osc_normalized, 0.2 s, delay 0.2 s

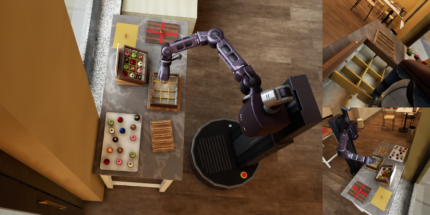R 440 -359 875, 1 8 -100, 29 95 8, 0, tips 13 34 104, 14 46 106, 6 37 57, -8 35 51, -18 34 46. Base. Camera 760 400 2683, -14 -32 -94, -98 20 8

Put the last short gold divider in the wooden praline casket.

[0.001, 0.002, -0.032, 0.000, 0.000, 0.000, 1.00, 0.000, 0.000, 0.000, 0.000, 0.000, 0.000, 0.000, 0.000, 0.000, 0.000, 0.000, 0.000, 0.000, 0.000, 0.000, 0.000, 0.000, 0.000]
